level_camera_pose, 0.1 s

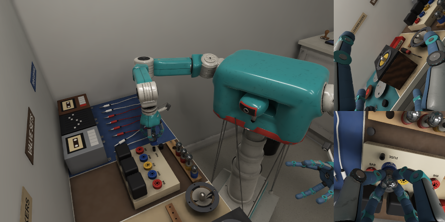R -88 622 679, 1 100 0, -14 0 -99, 20, tips 0 -17 122, 17 0 123, 0 16 122, -17 0 122. L 388 586 414, -99 7 -12, -11 11 99, 126, tips 0 73 123, 73 0 123, 0 -73 123, -73 0 123. Base. Camera 783, -3 59 81, 100 5 0
R478655420501600500486500401020t500500500i500500500m500500500r500500500 L597647354401507488489511599126t500500500i500500500m500500500r500500500 B500500500

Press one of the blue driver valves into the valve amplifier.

R469657414501600500494500400005t500527481i461500466m500461465r539500465
